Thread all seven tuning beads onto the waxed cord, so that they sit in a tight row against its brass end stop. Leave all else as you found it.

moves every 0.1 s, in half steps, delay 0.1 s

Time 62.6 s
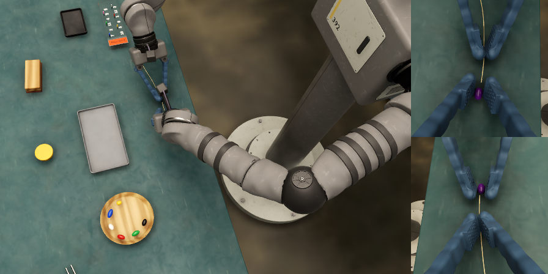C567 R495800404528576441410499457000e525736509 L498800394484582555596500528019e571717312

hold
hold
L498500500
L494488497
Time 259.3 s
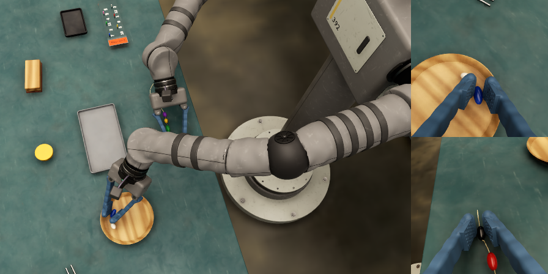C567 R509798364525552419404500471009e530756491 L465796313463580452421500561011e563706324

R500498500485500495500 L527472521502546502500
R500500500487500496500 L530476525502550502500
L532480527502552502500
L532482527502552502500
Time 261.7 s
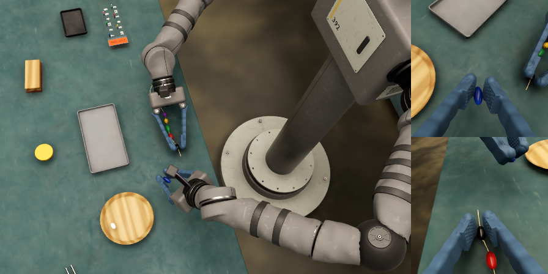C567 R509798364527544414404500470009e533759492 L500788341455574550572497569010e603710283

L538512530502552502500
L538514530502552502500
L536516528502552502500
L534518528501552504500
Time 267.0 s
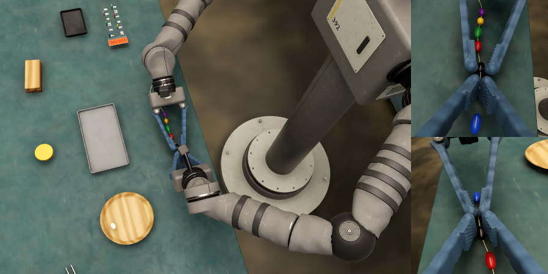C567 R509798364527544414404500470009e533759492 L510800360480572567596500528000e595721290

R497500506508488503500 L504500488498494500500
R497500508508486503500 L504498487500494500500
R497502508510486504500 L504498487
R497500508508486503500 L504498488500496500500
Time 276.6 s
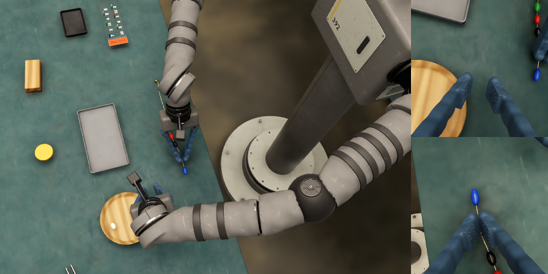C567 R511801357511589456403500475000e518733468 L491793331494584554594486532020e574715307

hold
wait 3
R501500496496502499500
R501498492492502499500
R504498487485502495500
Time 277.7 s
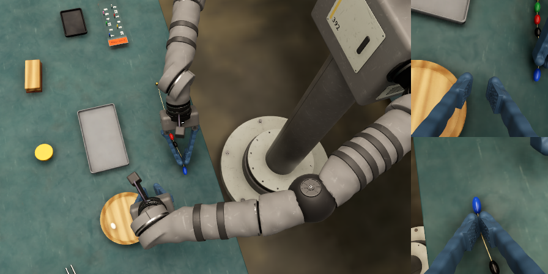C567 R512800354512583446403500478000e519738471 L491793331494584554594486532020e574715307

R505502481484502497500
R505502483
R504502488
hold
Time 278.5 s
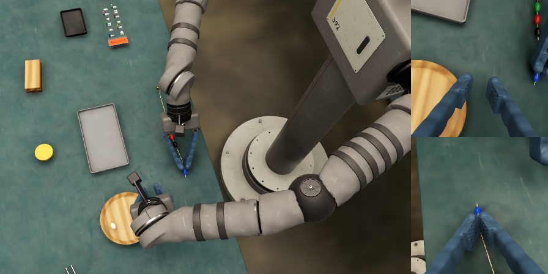C567 R513801351513578439402500479000e521743473 L491793331494584554594486532020e574715307

hold
hold
R500500500500500500524 L494486497500492502497
L485472490499484504500
L466466472499470508500
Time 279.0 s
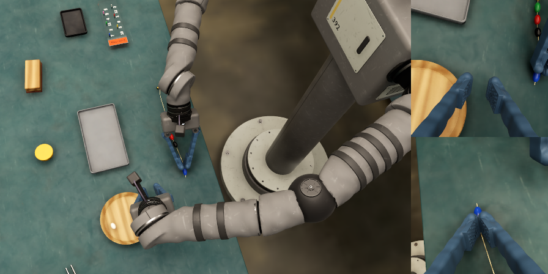C567 R513801351513578439402500479000e521743473 L490792330492584554593487534020e576713306

L448474457498462510500
R504502499 L434488445500456510500
R505500497 L429500440500454512500
R504500487508500501500 L427512438500454512500
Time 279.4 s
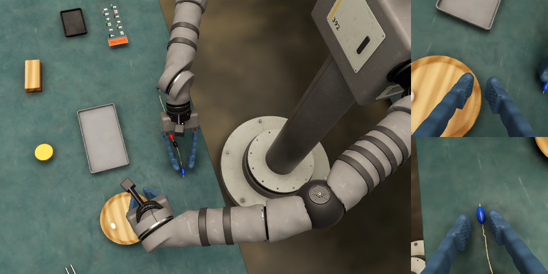C567 R513800351513578439402500479023e521742473 L482788324477583550584491553017e577713304

R508500475514500502500 L427520439498454512500
R507502467518500503500 L430524442498454512500
R507502469518500503500 L438524447498454512500
R504502478 L452520460498462512500
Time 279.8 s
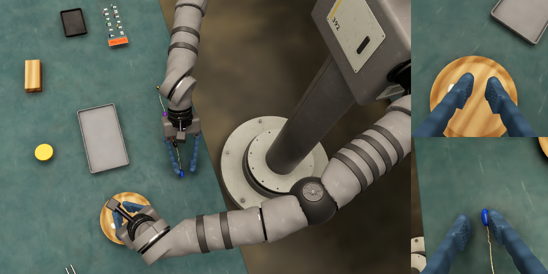C567 R514800347512582444402500479024e521739464 L470791314460582541568496573017e575718308

R502502486 L464516470498470510500
hold
hold
L496502497
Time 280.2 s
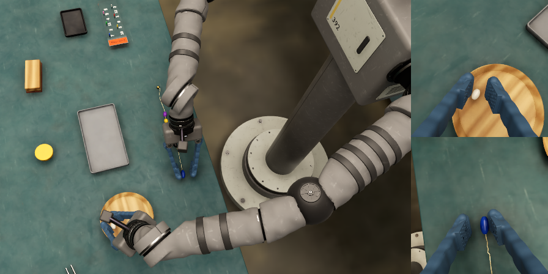C567 R514800345512584448402500479024e521737461 L465793309450580534555499583017e575719307

hold
hold
hold
R498500498492504499497e506520513 L500506502
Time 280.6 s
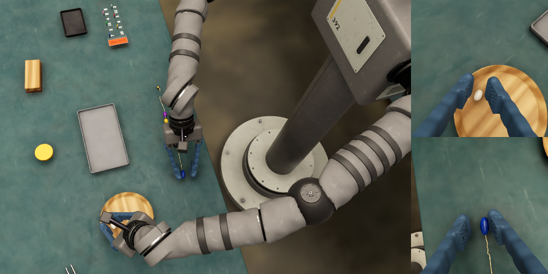C567 R514800345512584448402500479024e521737461 L465793309450580533555500584017e575719307

R497500495484506497500 L501514506
R493500493472512496500 L501520506500502500500
R493500493466514495500 L501522506500504500500
R493500493468514495500 L502520502500504500500
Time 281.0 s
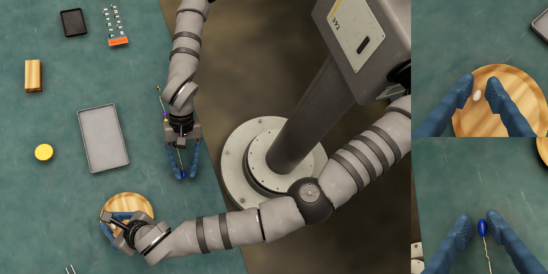C567 R514800344510577437401500484021e523744467 L465796310450580534556500583017e575721308

R493500495474512496487 L502516500
L500514498500502500500
R498500498492504499500 L500512498
L500510500
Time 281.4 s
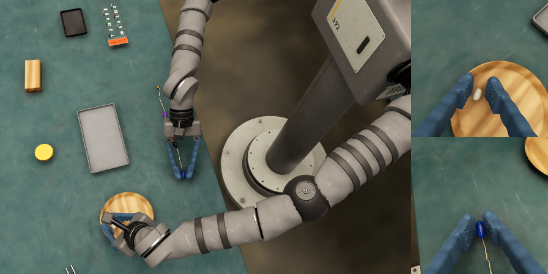C567 R513800343508569428401500489011e525750472 L465799310450580535557500582017e574723310

R500500500498500500496 L500508500
hold
R500500500500500500500 L500504500
hold
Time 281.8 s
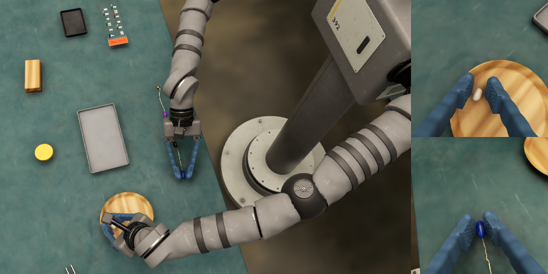C567 R513800343508569428401500489011e525750472 L465799310450580535557500582017e574724311

L500504500500500500492
hold
hold
L500502500
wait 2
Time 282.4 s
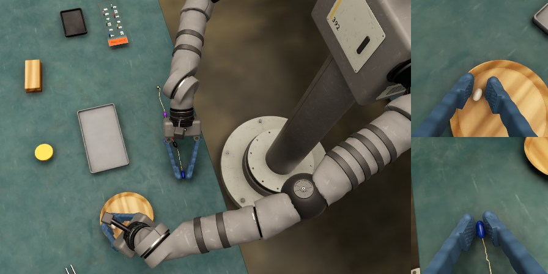C567 R513800343508569428401500489011e525750472 L465799310450580534557500582017e574724311

hold
hold
hold
hold
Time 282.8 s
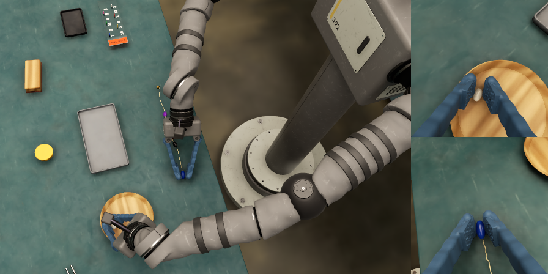C567 R513800343508569428401500489011e525750472 L465800310450580535557500582010e574724311

hold
R499500506498498500500
R498500512496494499500
R495500521492490499500
R494500527490488498500
R493500531488486498500
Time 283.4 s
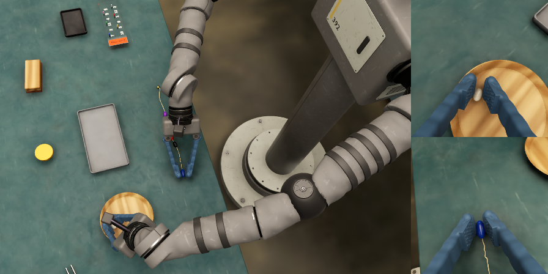C567 R513800345511567426401500486011e526751475 L465800310450580535557500582010e574724311

R495498534488486498500
R495498534488486498500
R495494532488486498500
R494492525490488498500
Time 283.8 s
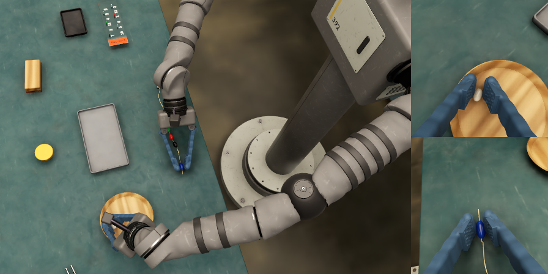C567 R512800351517562423403500478011e527753481 L465799310450580535557500582010e574724311

R497492518492492497500
R499494508
R499496504498498500500
hold
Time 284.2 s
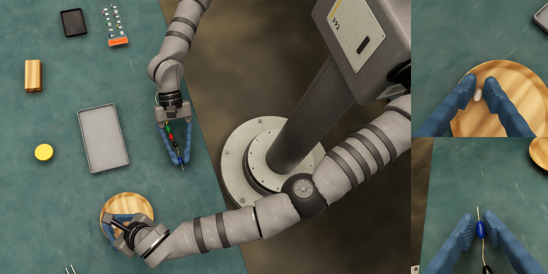C567 R511799354522558422404500474011e527753482 L465799310450580535557500582010e574724311

hold
hold
hold
hold
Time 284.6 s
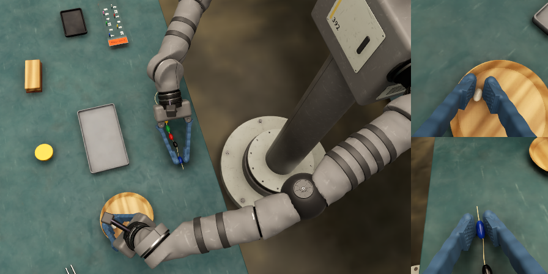C567 R511798354522558422404500473011e527753483 L465799310450580535557500582010e574724311

hold
hold
hold
hold
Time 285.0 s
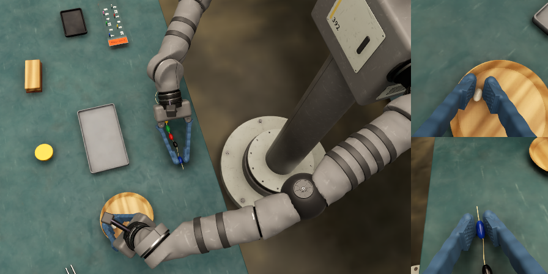C567 R511798354522558422404500473011e527753483 L465799310450580535557500582010e574724311

hold
hold
hold
hold
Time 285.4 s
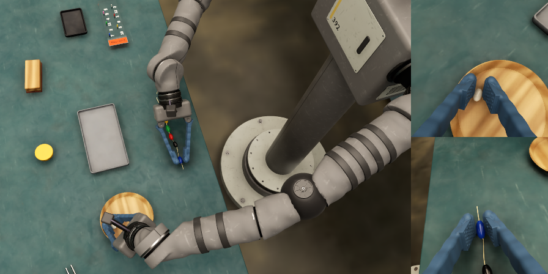C567 R511798354522558422404500473011e527753483 L465799310450580535557500582010e574724311

hold
hold
hold
hold
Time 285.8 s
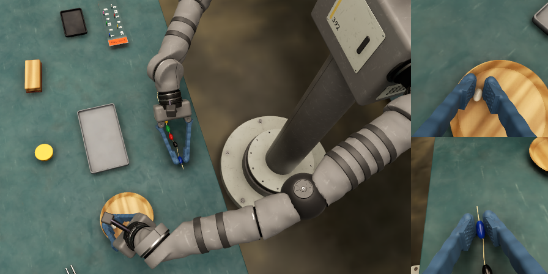C567 R511798354522558422404500473011e527753483 L465799310450580535557500582010e574724311

R500500500496500497500 L506486503
R500500500492500497500 L513470508
R500500500492500497500 L535450520500506500500e550444427
R500500500494500499500 L559442536502512502500e569434412
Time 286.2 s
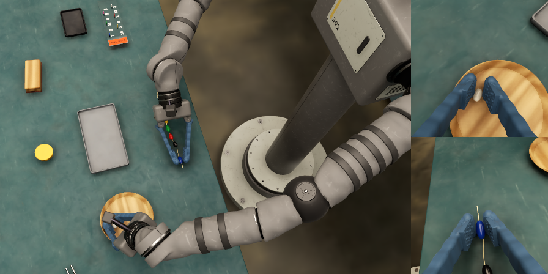C567 R511798354522556420404500473011e528755483 L466797310450580534557500582010e577720305

L585448552506518503500
L601460563508524503500
L610472569507528505500
L612482573507532505500
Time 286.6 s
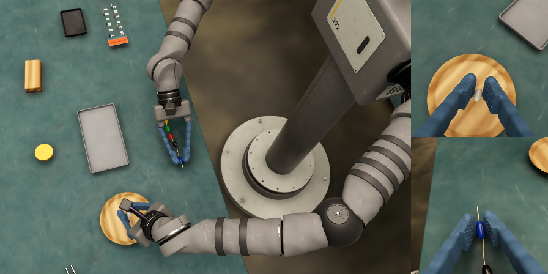C567 R511798354523555419404500473011e528755483 L479789319453578541565500576010e592711290

L612492573507532505500
L611502575509532506500
L609516574509532506500
L606526574507530505500
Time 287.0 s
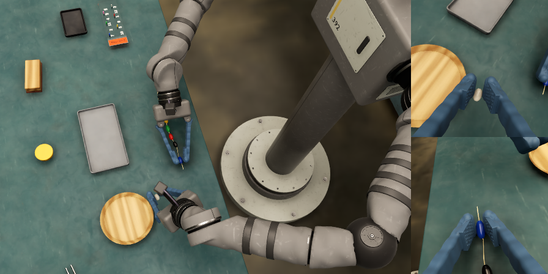C567 R511798354523555419404500473011e528755483 L498788331458575551577500564010e605711283

L588538567506526503500e539520484
L570546558506520503500e524522492
L546548540504512501500e510522500
L526542525
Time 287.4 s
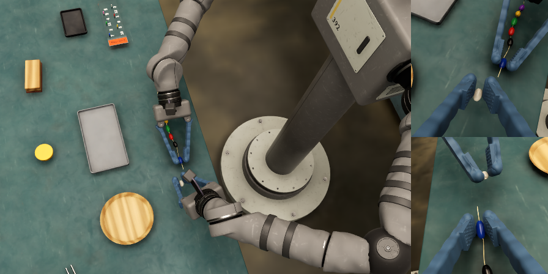C567 R511798354523555419404500473011e528755483 L512794341463572559585501553010e610715281

L510530512
L503524507
L500516502
L500512500500500500510
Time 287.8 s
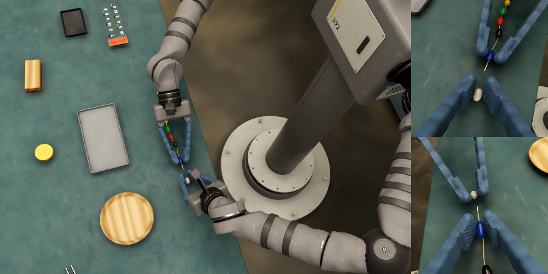C567 R511798354523555419404500473011e528755483 L514799344464572560586500551010e610717281

hold
L500504500
hold
hold
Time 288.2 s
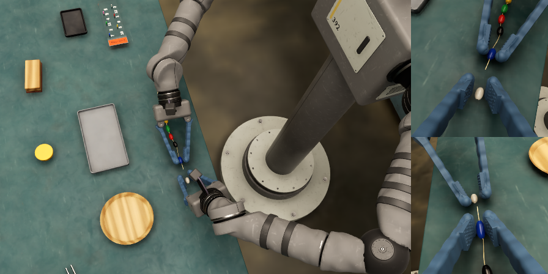C567 R511798354523555419404500473011e528755483 L514800343464572560586500551019e610718281

hold
hold
L502500502
L502498502
